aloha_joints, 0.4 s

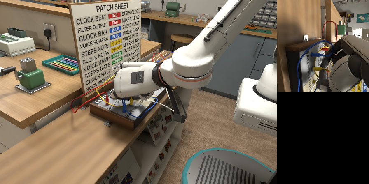R joints -58 27 110 -94 63 53, 524 352 68, 36 -61 -71, 87 50 1, 0, tips 23 54 154, 28 77 156, 9 63 90, -14 59 80, -31 59 73. Torso joints 459. Base. Camera 245 830 421, 40 -76 -51, -87 -50 6
[-1.018, 0.478, 1.927, -1.643, 1.096, 0.921, 0.00, 0.023, 0.054, 0.154, 0.028, 0.077, 0.156, 0.009, 0.063, 0.090, -0.014, 0.059, 0.080, -0.031, 0.059, 0.073, 0.459, 0.000, 0.000, 0.000]

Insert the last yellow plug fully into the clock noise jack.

[-1.018, 0.501, 1.930, -1.653, 1.089, 0.944, 0.00, 0.026, 0.070, 0.145, 0.029, 0.061, 0.147, 0.009, 0.064, 0.089, -0.015, 0.061, 0.079, -0.030, 0.058, 0.073, 0.459, 0.000, 0.000, 0.000]
